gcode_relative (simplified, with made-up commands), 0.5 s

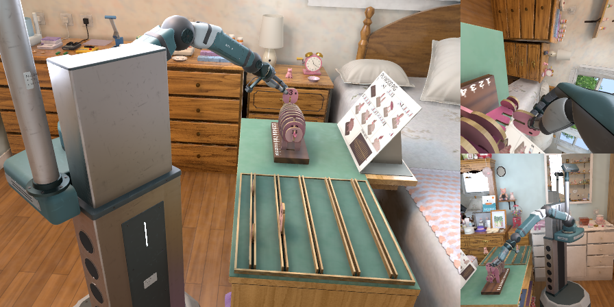R -39 -817 197, -60 -51 -62, 66 -75 -3, 1, tips 15 40 124, 21 57 125, 4 56 125. Base. Camera -803 442 706, 56 -67 -49, -76 -65 3

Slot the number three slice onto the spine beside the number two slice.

G91 G1 X-0.4 Y0.5 Z-11.3 A0.0 B0.0 C0.0 S0.0
